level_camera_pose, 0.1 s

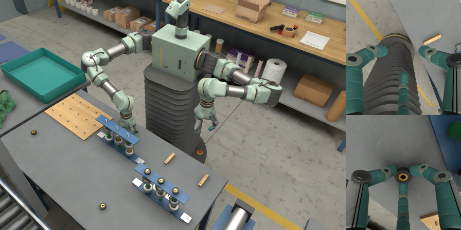R -196 1130 972, 0 100 0, -99 0 14, 25, tips 0 -21 146, 18 10 146, -17 10 146. L 180 898 831, 0 100 0, -59 0 -81, 60, tips 0 37 146, 33 -19 146, -33 -19 147. Base. Camera 1136, 3 70 71, 100 -5 0
R451782493500600500401500514025t500500500i500500500m500500500 L545725458500600500441500419060t500500500i500500500m500500500 B500500500

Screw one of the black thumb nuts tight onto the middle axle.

R451776493500600500400500509010t500507497i491494495m511494495
